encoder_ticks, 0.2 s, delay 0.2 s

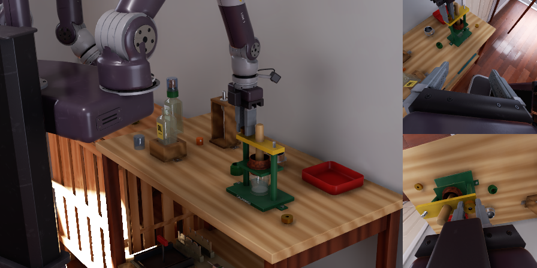R joints 7 39 36 82 1 22 -166, 463 -238 179, 2 1 -100, 39 92 1, 27. L joints -11 2 56 124 117 44 -8, 281 9 285, 17 -66 -73, -98 -18 -7, 94. Torso joints 945. Base. Camera -990 -1099 813, 77 53 -36, 56 -83 -3
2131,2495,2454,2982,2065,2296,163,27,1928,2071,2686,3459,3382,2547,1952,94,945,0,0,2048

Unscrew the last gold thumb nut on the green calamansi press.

2130,2493,2454,2986,2058,2289,748,38,1929,2071,2686,3459,3382,2547,1952,94,945,0,0,2048
